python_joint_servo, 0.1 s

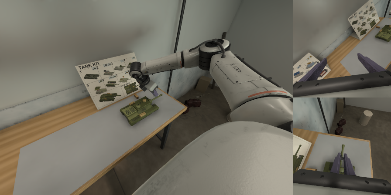R joints 101 42 -116 88 -106 93 132, 524 -398 85, 4 -54 -84, -100 -7 -1, 13. L joints 63 75 -21 128 -94 85 10, 466 295 351, 71 -23 -66, -50 -83 -25, 128. Torso joints 378. Base. Camera 138 -49 512, 61 -43 -67, -58 -81 0
right.servo_j([1.756, 0.738, -2.031, 1.536, -1.855, 1.615, 2.309])
right.gripper.move(0.013)
left.servo_j([1.092, 1.317, -0.374, 2.228, -1.649, 1.491, 0.174])
left.gripper.move(0.128)
torso.move(0.378)
base.move(0.000, 0.000, 0.000)

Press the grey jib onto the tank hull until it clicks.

right.servo_j([1.714, 0.681, -1.997, 1.488, -1.761, 1.711, 2.534])
right.gripper.move(0.007)
